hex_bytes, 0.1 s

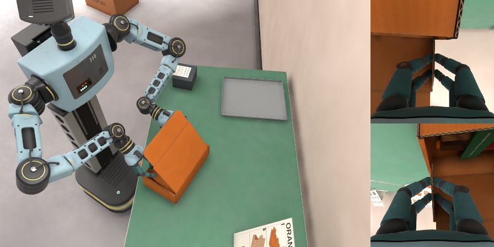R -134 1061 496, 62 66 -43, 60 -4 80, 0, tips 19 -7 131, 19 7 130, -19 9 130, -19 -5 130. L 0 1076 706, 85 15 -51, 51 5 86, 0, tips 19 9 130, 19 -4 129, -19 -5 130, -19 8 131. Base. Camera 1220, 0 82 57, 100 0 0

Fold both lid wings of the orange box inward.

8017FF7FA8067FB80AFFF800800800800800800800800800800800800800800800800800800FFF8008008008007F781180080080080080D80D800800800
